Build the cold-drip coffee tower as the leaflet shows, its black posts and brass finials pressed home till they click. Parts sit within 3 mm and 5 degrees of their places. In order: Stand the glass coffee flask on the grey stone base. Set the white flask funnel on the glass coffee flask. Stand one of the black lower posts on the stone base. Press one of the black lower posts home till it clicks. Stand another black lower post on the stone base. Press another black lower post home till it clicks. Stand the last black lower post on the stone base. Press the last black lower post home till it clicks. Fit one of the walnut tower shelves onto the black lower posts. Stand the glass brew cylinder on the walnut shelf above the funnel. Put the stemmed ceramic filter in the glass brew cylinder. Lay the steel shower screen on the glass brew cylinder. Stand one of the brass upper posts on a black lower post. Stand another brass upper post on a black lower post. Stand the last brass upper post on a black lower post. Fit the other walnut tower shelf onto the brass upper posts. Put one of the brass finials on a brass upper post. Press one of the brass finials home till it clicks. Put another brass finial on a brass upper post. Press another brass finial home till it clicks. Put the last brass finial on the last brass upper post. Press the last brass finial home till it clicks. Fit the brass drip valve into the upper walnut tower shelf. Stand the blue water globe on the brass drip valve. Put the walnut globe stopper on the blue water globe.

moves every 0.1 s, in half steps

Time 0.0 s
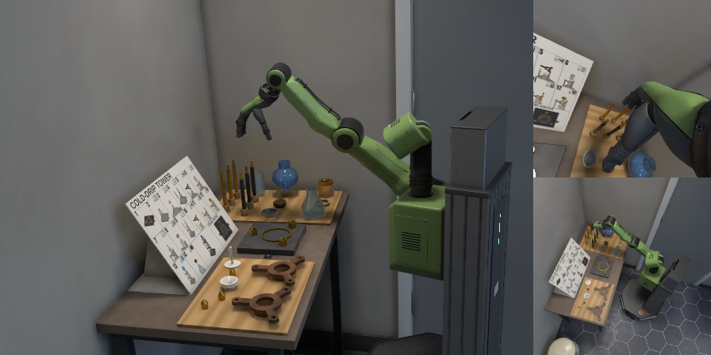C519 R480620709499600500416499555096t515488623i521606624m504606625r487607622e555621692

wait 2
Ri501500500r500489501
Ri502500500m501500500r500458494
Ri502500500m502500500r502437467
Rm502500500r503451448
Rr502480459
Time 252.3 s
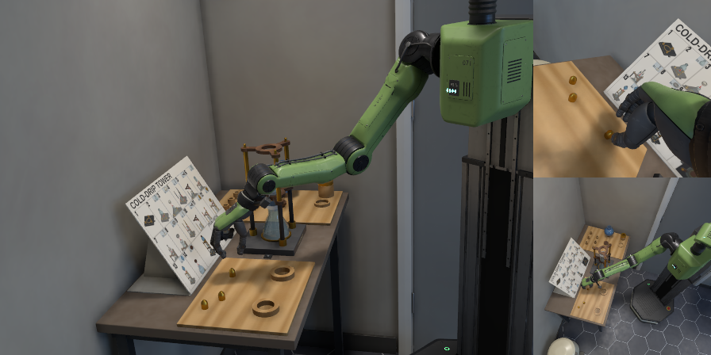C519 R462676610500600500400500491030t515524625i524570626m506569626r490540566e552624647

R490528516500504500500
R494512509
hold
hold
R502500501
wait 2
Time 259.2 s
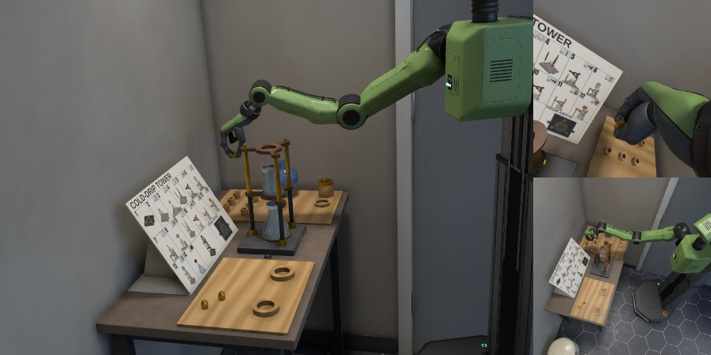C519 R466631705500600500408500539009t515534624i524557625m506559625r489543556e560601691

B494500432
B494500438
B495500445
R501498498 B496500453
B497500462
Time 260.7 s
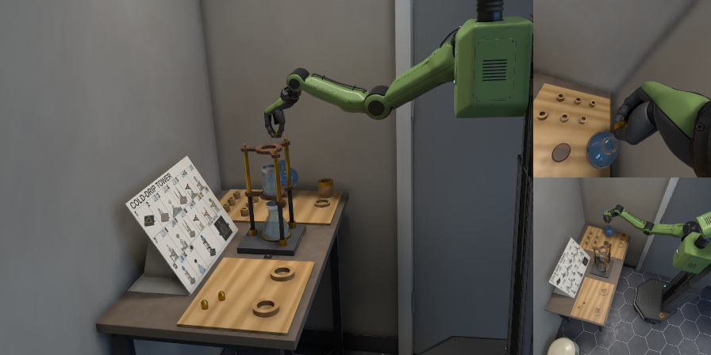C519 R498631753500600500423500563009t513534624i524557625m506559625r489543556e584601713

R500484461503490503500t501511496i499494498
R503476441503486503500
R503470428503482503500t502512496
R502466416502478501500t502513496m500493498
R504464408500478500500t502515495i498493497m500493497
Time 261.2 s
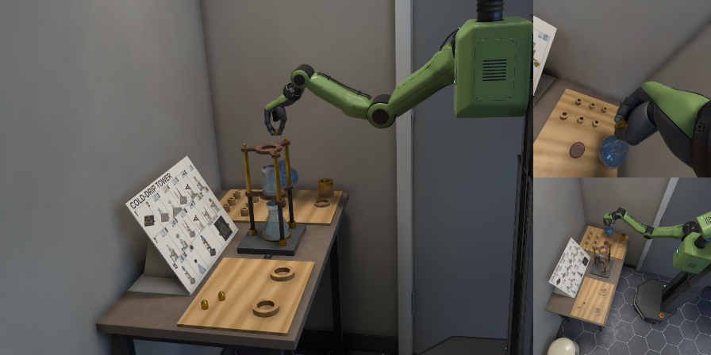C519 R499624736497600502414496551009t514534624i524557625m506559625r489543556e585608706

R505464404500476500500m500492497
R506464406500474500500
R507462405499474498500
R507464405499472498500
R509464405500472500500
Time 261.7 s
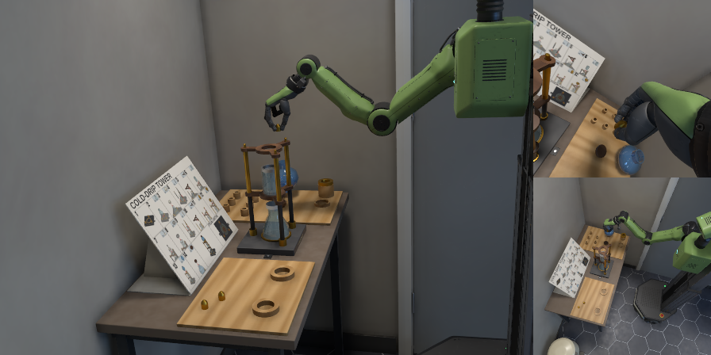C519 R501614711497600502404497529008t514535624i523556625m506559626r489543556e583611693

R511468404498470499500
R513472404498470499500
R514478410498470499500
R512488425499474498500
R512498439499480496500
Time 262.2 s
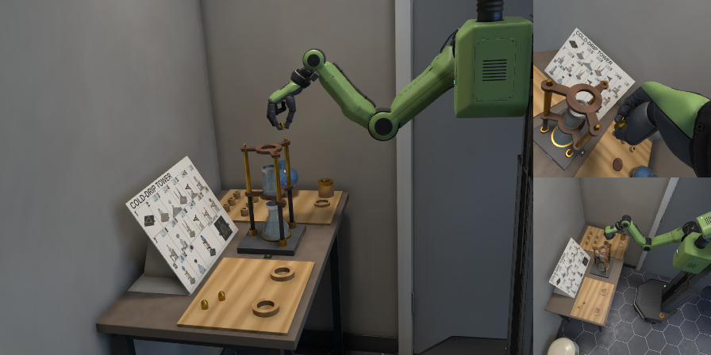C519 R504608687497600501400497502008t514535624i523556625m506559626r489543556e580611679

R511504459499486496500
R507506475499490496500
R504506486
hold
hold
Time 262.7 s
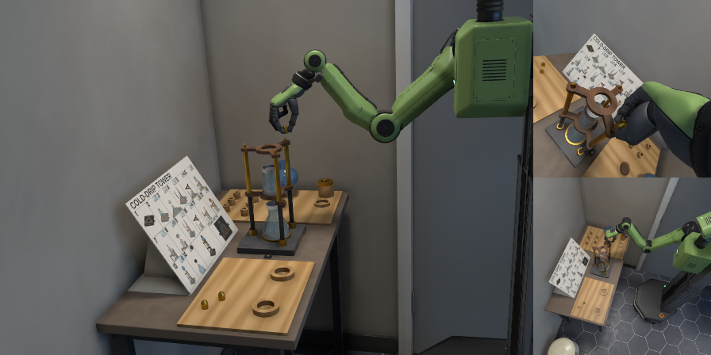C519 R506609680500600500400500494008t514535624i523556625m506559626r489543556e580611674

hold
hold
R499510498
R499520498500498500500
R498524499
R498518499500500500500
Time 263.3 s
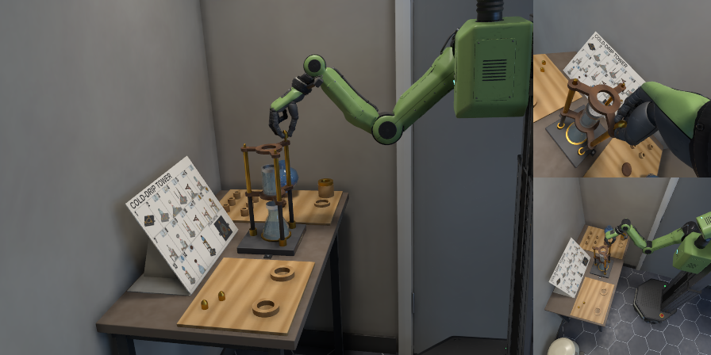C519 R506613680500600500400500493008t514535624i523556625m506559626r489543556e582613674

R500510500
Rt503515495m500492496
hold
hold
R500504500
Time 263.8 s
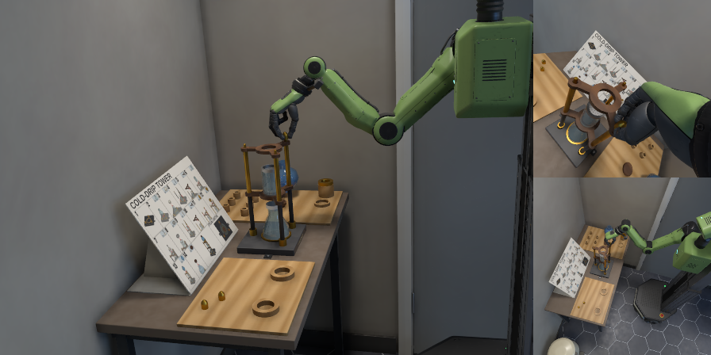C519 R506614680500600500400500493008t515534624i523557625m506559625r489543556e582614674

R500510500
hold
hold
hold
R500502500t501512497i499494498m500494498
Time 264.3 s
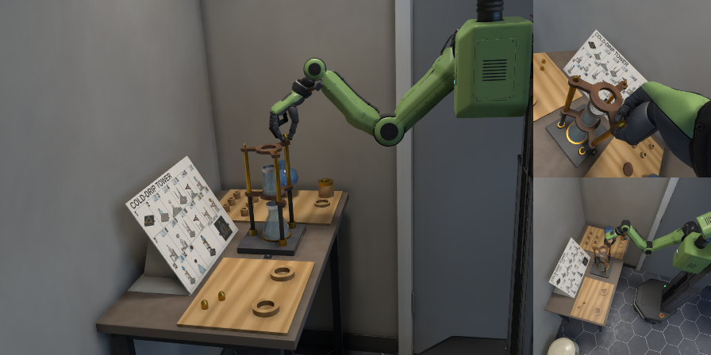C519 R506615680500600500400500493008t515534624i523557625m506559625r489543556e583614674

Rt500504499i500498499m500498499
Rt500499500i500501500m500501500
Rt500498500i500502500m500502500
Rt500497500i500503500m500503500
Rt500496500i500504500m500504500
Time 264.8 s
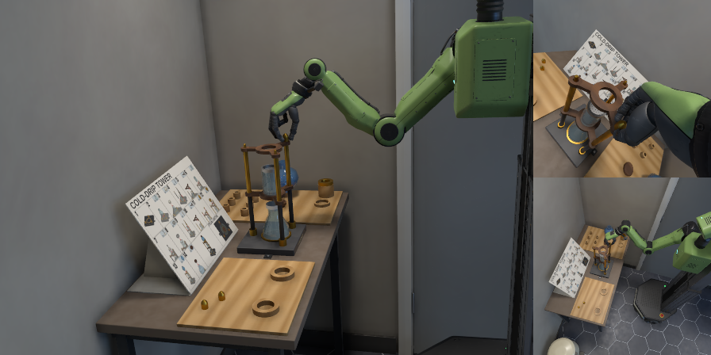C519 R506615680500600500400500493015t514531624i524559625m506562625r489543556e583614674

Rt500495500i500508500m500507500r500498504
Rm500505500r501497506
Rr501498507
Rt501499500r500500505
Rr500500504
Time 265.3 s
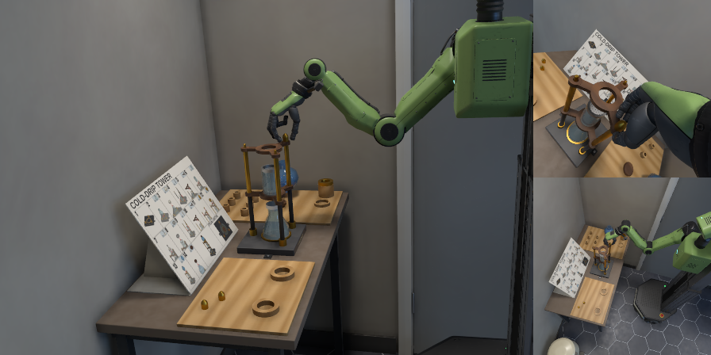C519 R506615680500600500400500493026t515527624i524567625m506567625r490540564e583614674

hold
R500496500
R500484500
R502470501
R511466505500502500500
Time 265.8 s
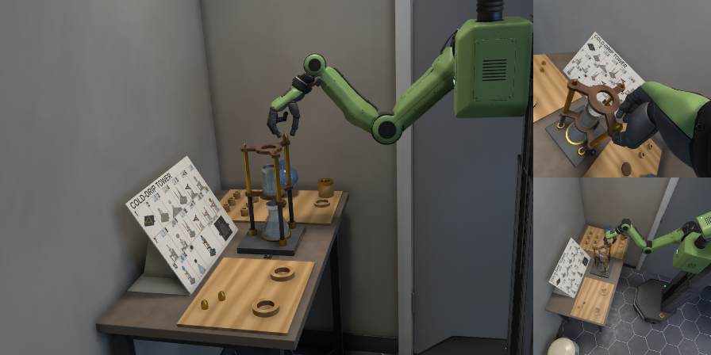C519 R506611680500600500400500494026t515526624i524567625m506567625r490540566e582613674

R520470510500504500500
R522474512500504500500
R518476509500504500500
R509484505
hold
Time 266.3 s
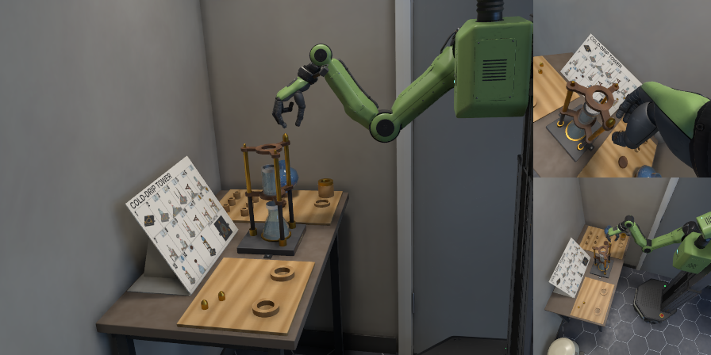C519 R511605683500600500400500497026t515526624i524567625m506567625r490540566e581611676

R500500500
hold
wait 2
R500514500
R501526502
R499530502
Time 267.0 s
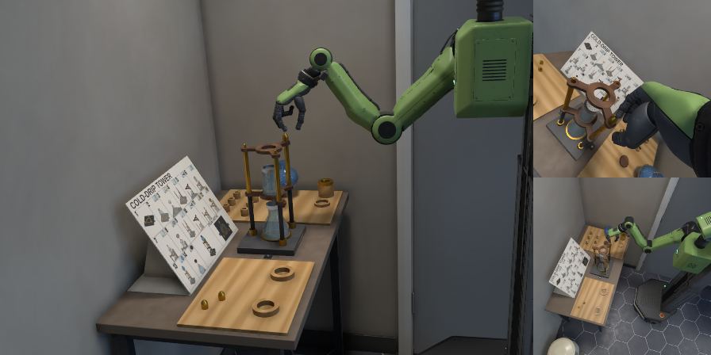C519 R511609683500600500400500497026t515526624i524567625m506567625r490540566e582613676

R498526501
R494526498i500501501
R494530500
R493530502i501505502
R497530503500500494500i501508503
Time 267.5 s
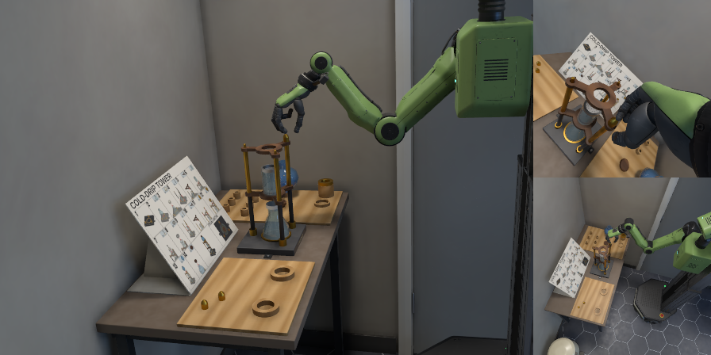C519 R509610682497600500400497497023t515526624i523561623m506567625r490540566e583614675

Ri501510503
Ri501512504
R499526504i502513504
R499512504i502513504
R498498506i502513503
R491494502i502510502
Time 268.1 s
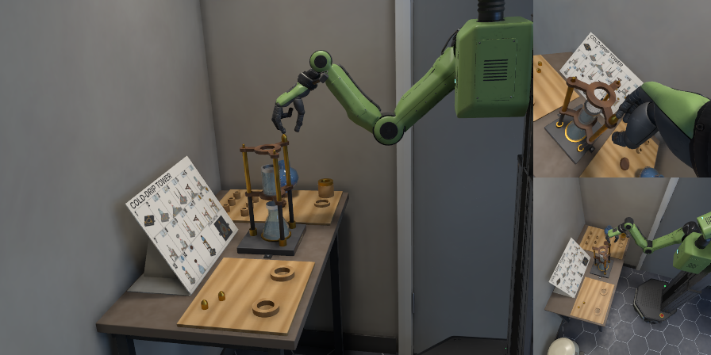C519 R510609682499600500400499497027t515526624i524569626m506567625r490540566e582614675

R485492494501496498500i501506501
R487496488i499495499
R489508489500496500500i499492498
R491522495
R496528499
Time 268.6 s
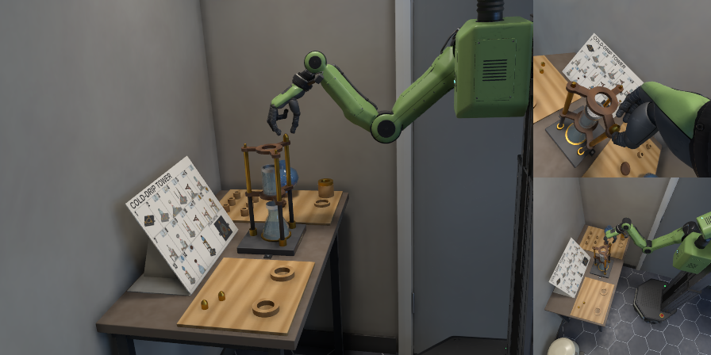C519 R506611680500600500400500494027t515526624i524568625m506567625r490540566e581612674

R500526500
R500518500
R500510500
hold
hold
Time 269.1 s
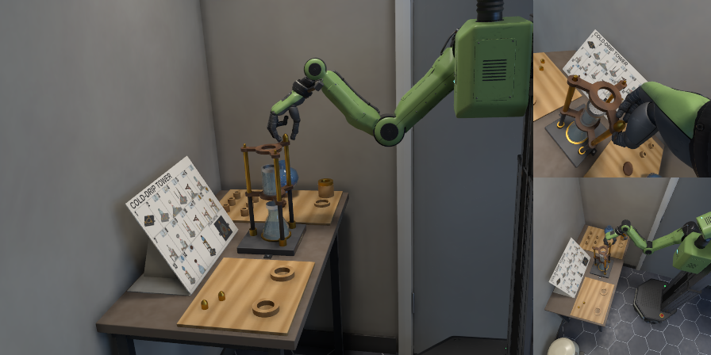C519 R506615680500600500400500494027t515526624i524568625m506567625r490540566e583614674

hold
Rt500503500i500496500m500496500
Rt500504500
Rt500504500i500496500m500495500
Rt500504500i500496500m500495500
Rt500504500i500496500m500495500
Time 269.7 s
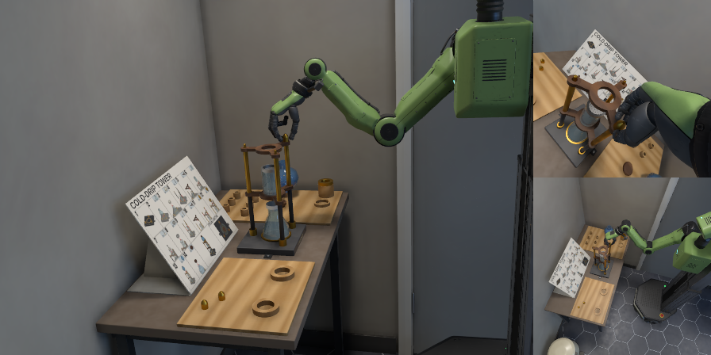C519 R506615680500600500400500494017t515531624i524563625m506561625r490540566e583614674

Rt500504500i500495500m500495500
Rt500504500i500495500m500495500
Rt500499500i500495500m500501500
Rt500504499i499499500m500498499
Rt501512496i498497498m500495497r500500498
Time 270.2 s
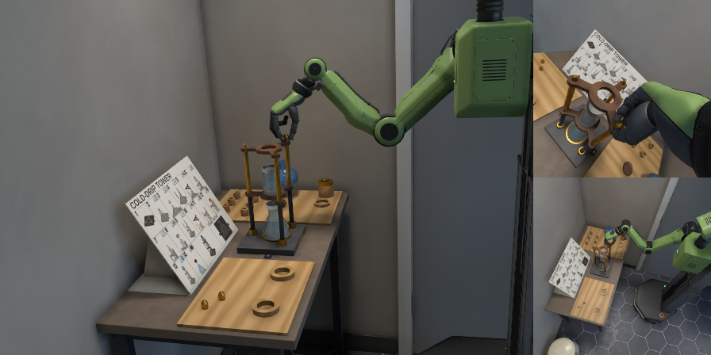C519 R506615680500600500400500494012t515532625i524558626m506558625r490540566e583614674

Rt501514496i498496498m500494498r500500497
Ri499495498m500494497r500500497
Ri499494498r500500497
R500494500r500500497
R500488500r500500497
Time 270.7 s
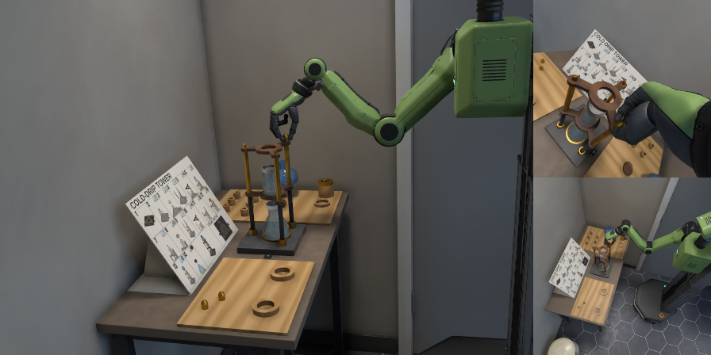C519 R506615681500600500400500494009t516534624i524559625m507558625r490540561e583614674

R500488500
Rr500501497
hold
hold
R501506498r500501498
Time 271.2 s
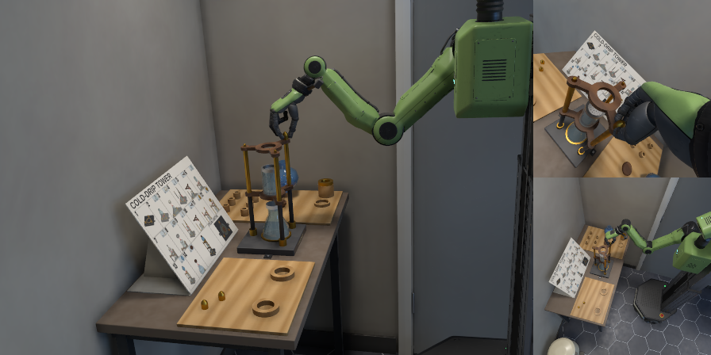C519 R506613681500600500400500494009t516534624i524559625m507558625r490541557e582614674

R501512498
R500510500
Rr500501500
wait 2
Rt500513496i499494498m499493497
hold
R502502501
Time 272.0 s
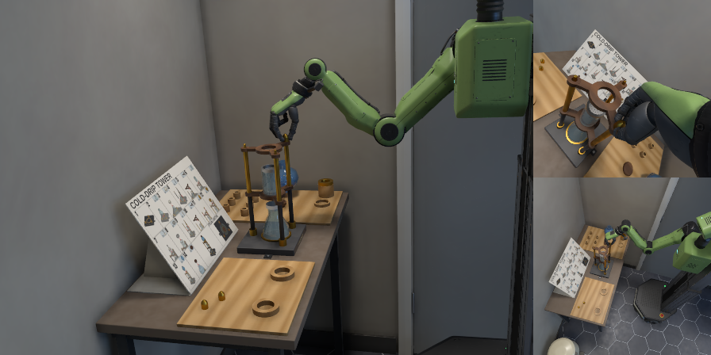C519 R506615680500600500400500494009t515534624i524558625m506558625r490543556e583614674

Rt501514496i499493498
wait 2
Rt501514495
Rt501511496i499495498m500494498
Rt500504499i500498499m500498499
Rt500499500i500501500m500501500
Rt500498500i500502500m500502500
R500498500t500497500i500503500m500503500
R500480500t500496500i500504500m500504500
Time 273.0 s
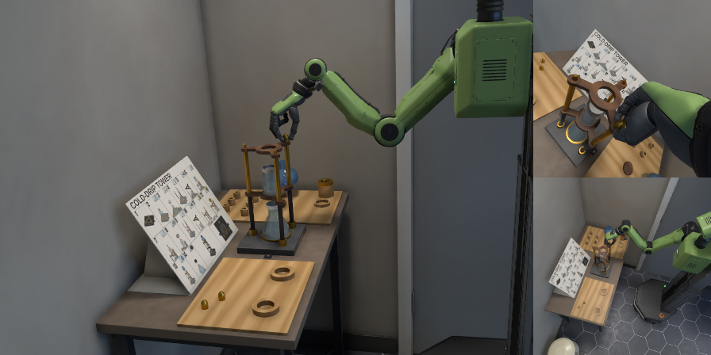C519 R506615681500600500400500494013t515532624i525560625m506560625r490543556e583615674

R499460504500502500500t500492500i499509500m500510500r500498504
R504450518498510499500m500508500r500499505
R511454538498520501500t500496500r500499505
R522468564498528501500r500499506
R530484581500532500500
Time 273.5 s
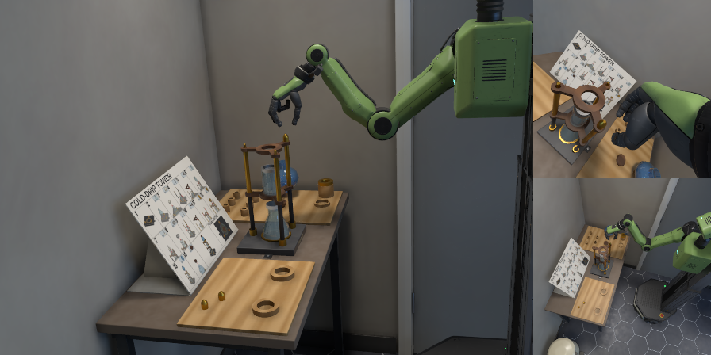C519 R509604689499600499400499508030t515524624i524569625m506569625r490541563e580610680

R531496579501530498500
R526504565501526498500r500500501
R521504547502518499500r500500501
R515502531502512499500
R508502517
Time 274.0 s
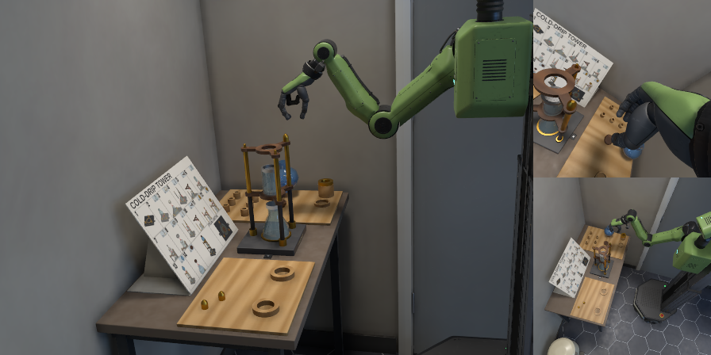C519 R515604704500600499404500529030t515524624i524569625m506569625r490540566e583612691

hold
R499500502
hold
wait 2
B500500502
B501500507
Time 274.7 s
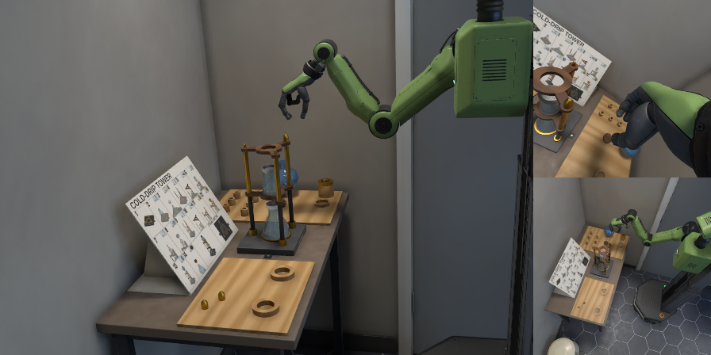C519 R515604705500600500404500529030t515524624i524569625m506569625r490540566e584612692

B502500516
B503500525
R499500498 B503500533
R499500498 B504500541
B505500548
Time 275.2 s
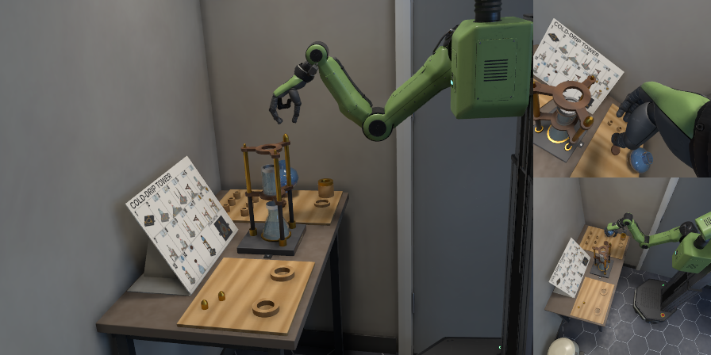C519 R507604690500600500402500519030t515524624i524569625m506569625r490540566e576612685

R499500498 B506500554
B507500560
B507500566
R501500498500500500500 B508500571
B508501575
